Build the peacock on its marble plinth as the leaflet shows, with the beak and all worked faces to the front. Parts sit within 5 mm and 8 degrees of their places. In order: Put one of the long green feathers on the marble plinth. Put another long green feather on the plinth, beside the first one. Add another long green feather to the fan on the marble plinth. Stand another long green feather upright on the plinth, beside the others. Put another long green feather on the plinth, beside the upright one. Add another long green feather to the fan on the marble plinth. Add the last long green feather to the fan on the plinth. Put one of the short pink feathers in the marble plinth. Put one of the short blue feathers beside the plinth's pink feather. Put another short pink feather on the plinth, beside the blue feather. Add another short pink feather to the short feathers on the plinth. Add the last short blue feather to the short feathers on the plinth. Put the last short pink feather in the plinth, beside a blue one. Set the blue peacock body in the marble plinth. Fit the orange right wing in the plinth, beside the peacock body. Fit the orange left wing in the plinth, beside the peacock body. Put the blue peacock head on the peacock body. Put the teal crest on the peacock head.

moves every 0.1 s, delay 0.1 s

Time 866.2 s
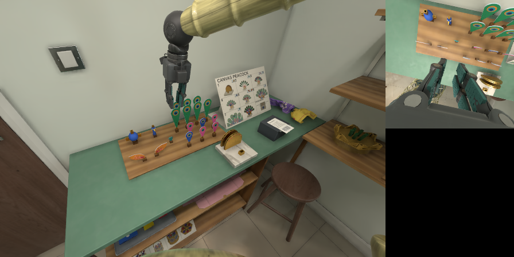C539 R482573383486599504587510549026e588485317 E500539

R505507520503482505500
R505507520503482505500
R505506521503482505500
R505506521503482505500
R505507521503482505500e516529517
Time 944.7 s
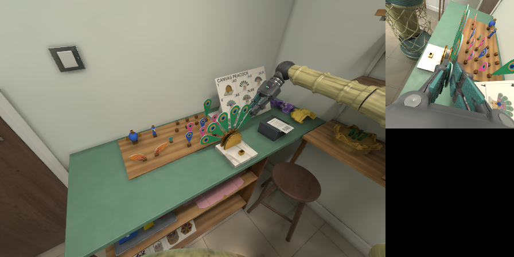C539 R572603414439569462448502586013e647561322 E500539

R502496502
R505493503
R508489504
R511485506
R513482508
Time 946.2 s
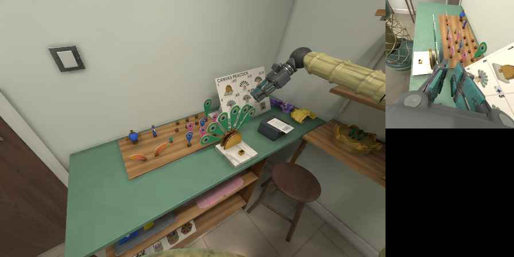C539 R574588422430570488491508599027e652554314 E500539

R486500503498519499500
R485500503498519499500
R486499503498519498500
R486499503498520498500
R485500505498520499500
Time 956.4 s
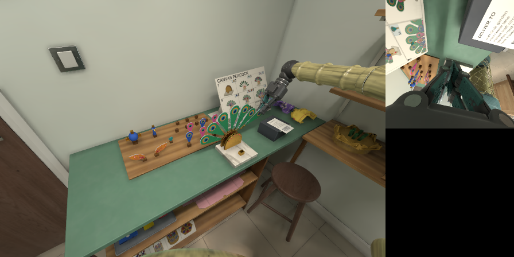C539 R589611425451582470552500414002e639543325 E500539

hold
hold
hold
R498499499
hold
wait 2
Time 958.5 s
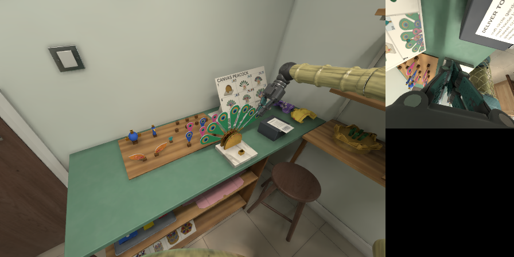C539 R586613422452582469552499415002e640543324 E500539

hold
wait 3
R498500499
R497500498
R496501498
R495502497
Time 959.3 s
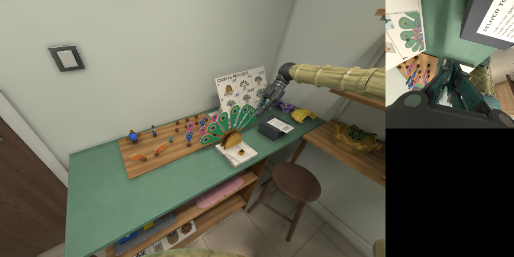C539 R585613422451582470552499415002e640542324 E500539

R493503495
R491503495
R491504495
R491504495
R494503496
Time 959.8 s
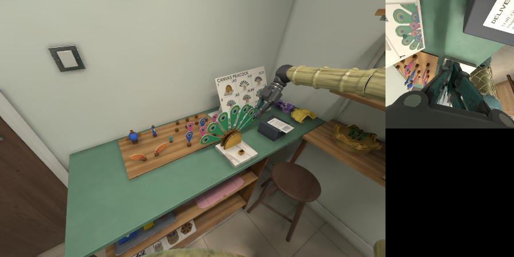C539 R581615419452582469552499415002e640542323 E500539

R496501498
hold
hold
R497501498500499500510
R497501498500500500507
hold
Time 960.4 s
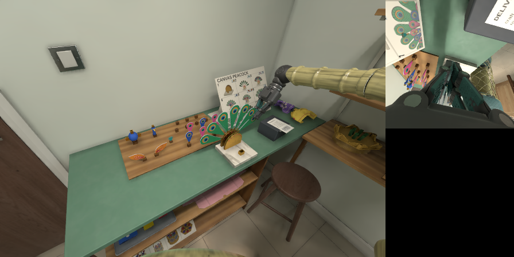C539 R580616419452582470553499415014e640542323 E500539

R500500500
hold
hold
hold
R501499500
R503498502
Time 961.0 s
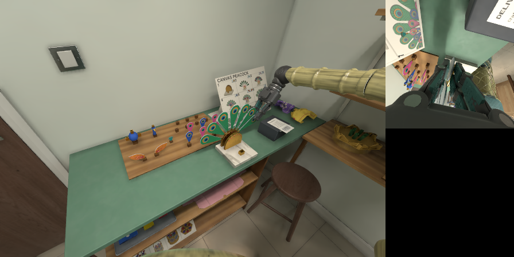C539 R580616419452582470552499415013e641542323 E500539

R506496504
R510494506
R515491509e498503504
R518488511e497503505
R518485512
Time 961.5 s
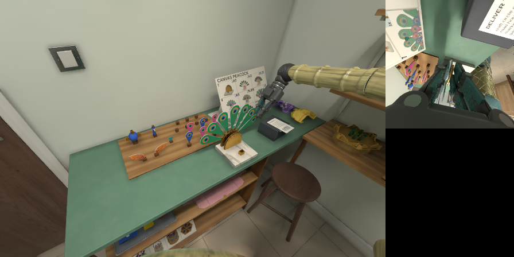C539 R586613422452582470552499415013e640543324 E500539

R515482512501500498500
R508478509503500495500
R500474505504500494500
R489472501505500492500
R479471498506500490513e493473494
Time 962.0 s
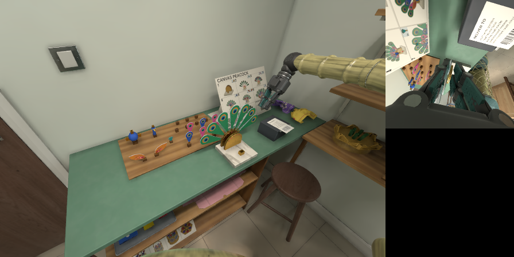C539 R590600427459587474552500415013e636535324 E500539

R468472495507500488500e492471492
R461474492507500487500e489469492
R456478490508500486500
R453484490508501486500
R452491489508501487500e477468498
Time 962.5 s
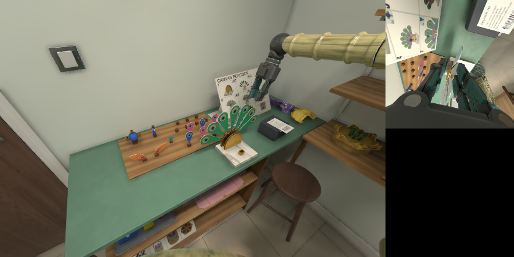C539 R569588423482598488551499414026e628517321 E500539

R452499489508500487500e475472500
R453507489508500487500e470474503
R453514490508500487500e465475505
R455520490508500487500e461478508
R459525490508501487500e459481510
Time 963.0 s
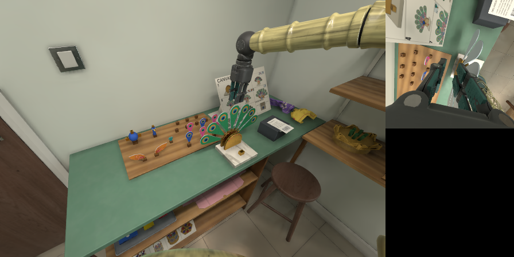C539 R546592418504600502551499414026e610503323 E500539

R465529492508501488500e459486511
R470531493507500490500e461491512
R477529494505500492500e466495511
R482524496504500494500e472498510
R488519497503500496500
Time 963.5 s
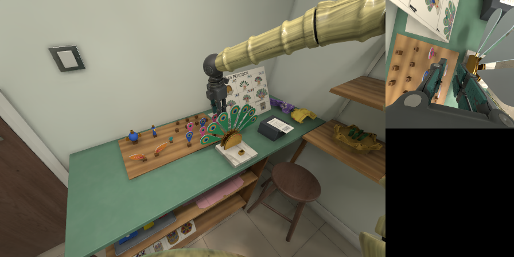C539 R529609414525596514550500413026e590498330 E500539

R492514498
R497508499
R499504500500500500500
hold
hold
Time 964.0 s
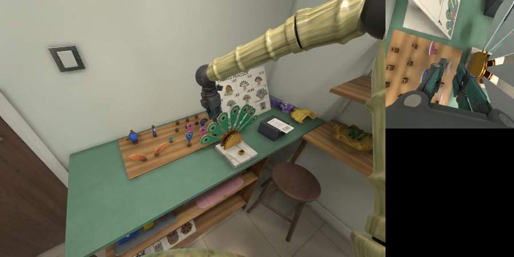C539 R527613413527595515550500413026e586499331 E500539

hold
hold
hold
R500502500
R500504499
R500509499
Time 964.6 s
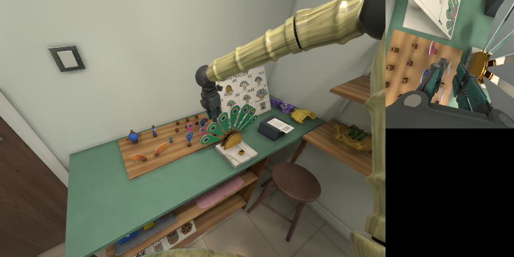C539 R527614413526595515550500413026e586499332 E500539

R500512500
R500515500e500507506
R500514500e500508506
R500510500e499505504
R499505500e499502502
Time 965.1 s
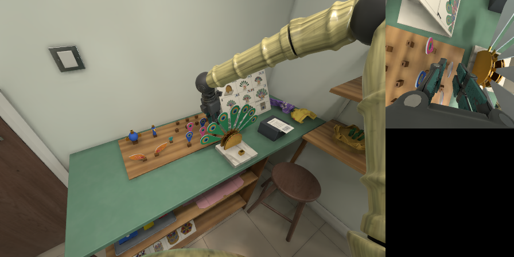C539 R527621413526595515550500413026e586502334 E500539

R499502499e500501501
hold
hold
R500500500500500500474
hold
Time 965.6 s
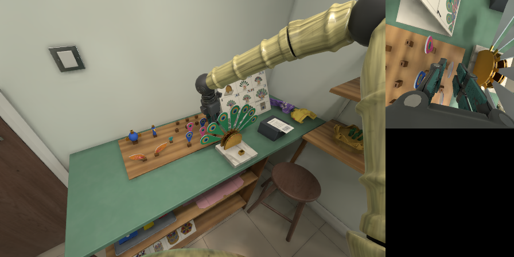C539 R527622413526595515550500413025e586502334 E500539

hold
hold
hold
hold
R500497500
R500495500
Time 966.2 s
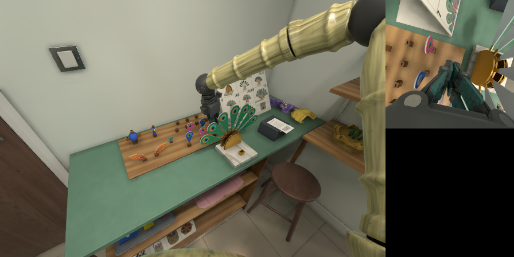C539 R527621413526595515550500413002e586502334 E500539

R499490500
R499485500
R500479500e504492493
R500474499e506491491
R501468499e506489489
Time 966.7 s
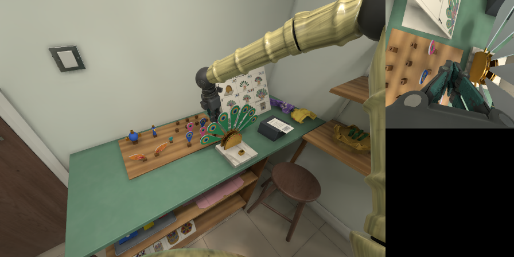C539 R527612413526595515550500414002e587499331 E500539

R502463500499500501500e507488487
R505460501498500502500e512490486
R509459501498500503500e518492486
R514458501497500506500e525495485
R518457500495500508500e529499485
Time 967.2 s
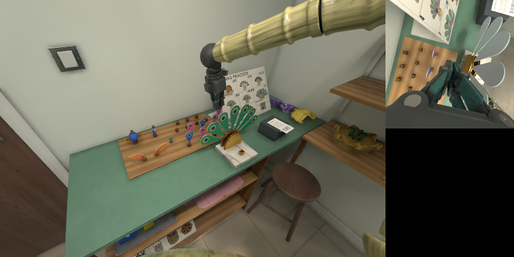C539 R531590414521597513550500414002e596494323 E500539

R524458500494500509500e533504485
R528460500494500511500e536507486
R533466498493500512500e540511486
R537472494492500513500e541515485
R541480491492500513500e542518484
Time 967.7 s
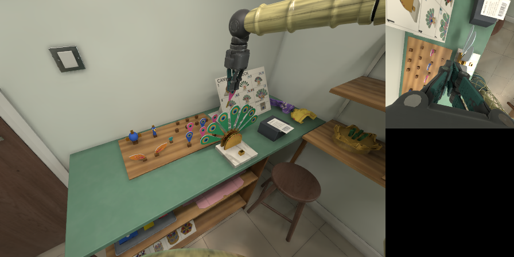C539 R547570412500600501550501414002e617498314 E500539

R543487489492500513500e542520484
R543497488492500513500e540523485
R542508488492500512500e538527487
R539518492492500512500e534531491
R535525496493500512500e529532496
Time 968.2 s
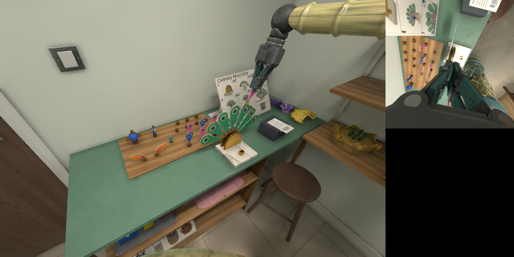C539 R570570407475596487550501413002e638511306 E500539

R529533501493500512500e522532501
R524538506493500512500e516533507
R518542509493500511500e511533511
R513544510494500510500e507531513
R507541508496500508500e504527512
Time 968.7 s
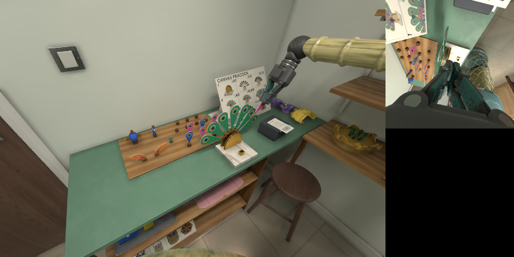C539 R582592410455586474550500413002e646529310 E500539

R502536505497500507500e503523510
R497530501498500505500e503518506
R492525497498501503500e502513504
R490519494499500502500
R489513494
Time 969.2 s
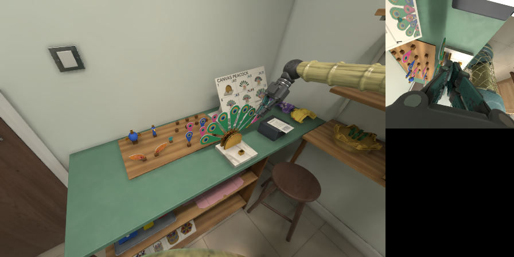C539 R581607410448580471550501413002e647538314 E500539

R490508494
R491506495
R494503497
R497501498
R499500499
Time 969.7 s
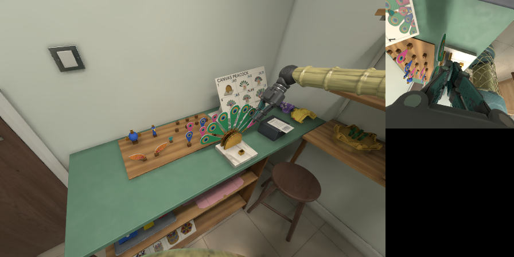C539 R577611408448580471550501413002e648538314 E500539

hold
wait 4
R499501500
R498502500
R497503499
R497502498
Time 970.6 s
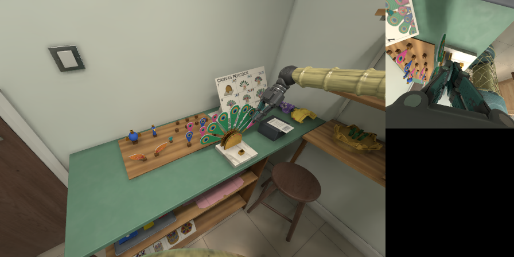C539 R577611408448580471550501413002e647539314 E500539

R496502498
R495503497
R494504496
R493505496
R492506495
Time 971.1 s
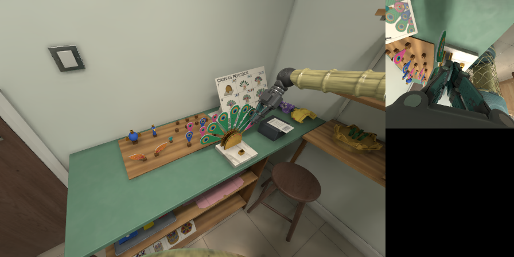C539 R574613406448580471550501413002e648539314 E500539

R492506495
R494503497
R497501499
hold
hold
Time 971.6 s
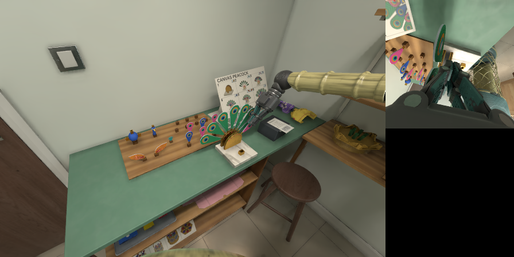C539 R572615405448580471550501413002e647539314 E500539

R498502498500500500510
R498502498500500500507
hold
R499499500
hold
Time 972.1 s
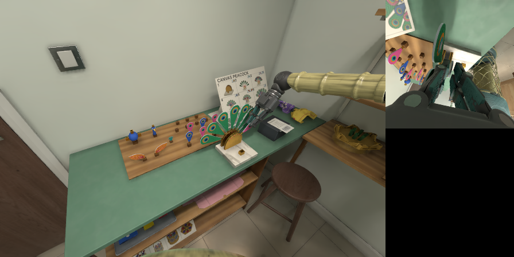C539 R571616404448580471550501413013e648539314 E500539

hold
R501498501
R503497501
R507494502e502502499
R511491504e503502498
R515488507e502500498
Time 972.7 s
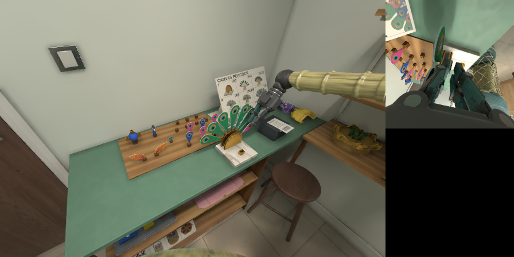C539 R575614406448580471550501413013e648539313 E500539

R519484508
R523481510
R527478511500500500513
R529477512
R528477512e497497502
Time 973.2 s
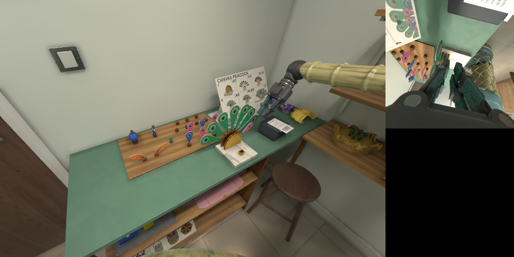C539 R588603412447580471550501413026e648538313 E500539

R525478511500500499500e497498503
R520479511500500498500e495497504
R509480510501500497500
R498482508503500495500
R484484506504500493500
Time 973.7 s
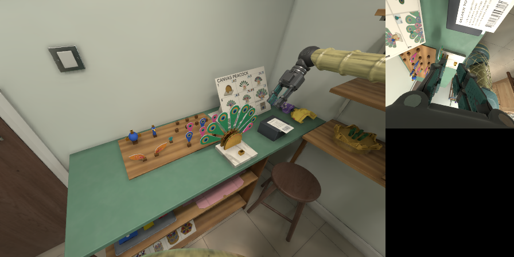C539 R597592417451583473550501413026e645534314 E500539

R473486504504500491500
R461489503505500490500
R452491501506500489500e483477503
R447493498507500488500e480476504
R446495497507500488500e476473505
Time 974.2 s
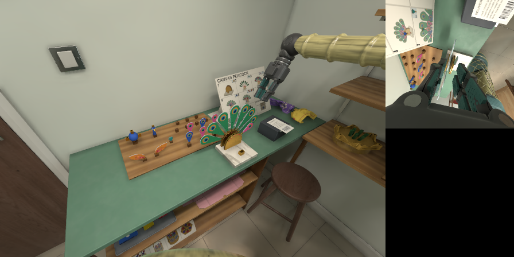C539 R575587419468593482550500413026e636522317 E500539

R445496496507500488500e472472507
R445498496507500488500e469473508
R446502497507500488500e465475510
R447507499507500489500e460475511
R449512501507500489500e457478513
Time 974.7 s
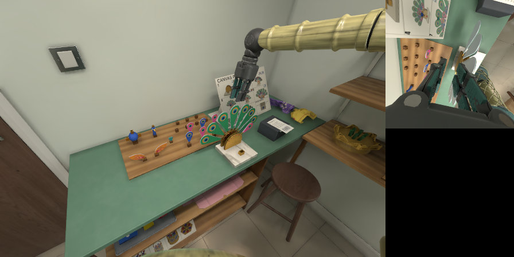C539 R543588417492600496550500413026e617507322 E500539

R451516502507500488500e453482515
R453521504507500488500e450486517
R456526506507500489500e448490518
R461529507507500490500e450494517
R466530506506500491500e453499516
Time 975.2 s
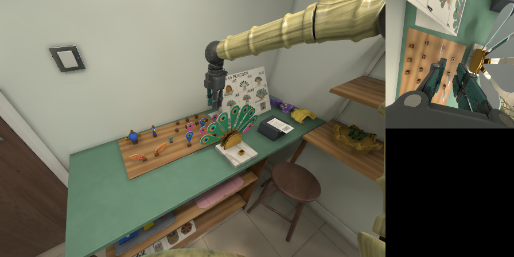C539 R519602420514599508550500413026e590500332 E500539

R473527505505500492500e460502514
R480523504504500494500
R486518503503500497500
R491514502501500498500
R496509501
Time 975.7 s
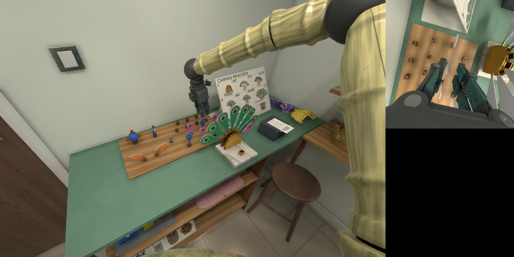C539 R511612422522597512550500413026e573502338 E500539

R499504500
R501501499501500500500
hold
hold
hold
R499501500
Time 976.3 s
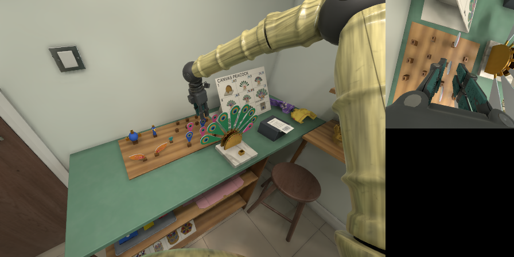C539 R511614422522597513550500413026e573502338 E500539

R499504500
R500509500
R500512500e500507505
R500514500e500508505
R500514500e498506505
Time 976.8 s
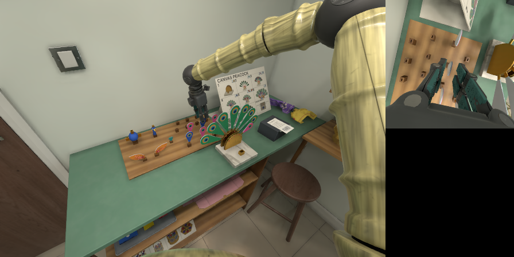C539 R511618422522597513550500413026e572505339 E500539

R500511500e498504503
R500506500e499502502
Re500501501
hold
R499500499501500499474
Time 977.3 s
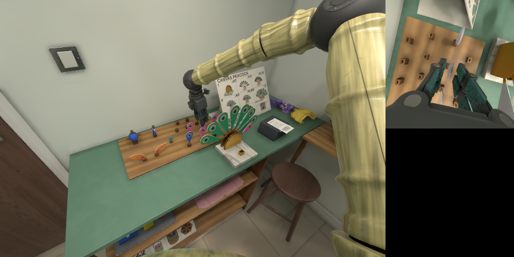C539 R511622422522597513550500413026e572506341 E500539

hold
R500499500500500500500
hold
R500500500
hold
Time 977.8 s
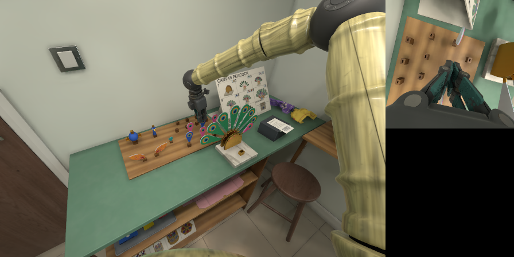C539 R511622422522597513550500413002e572506340 E500539

hold
hold
R500498500
R500495500
R500490500
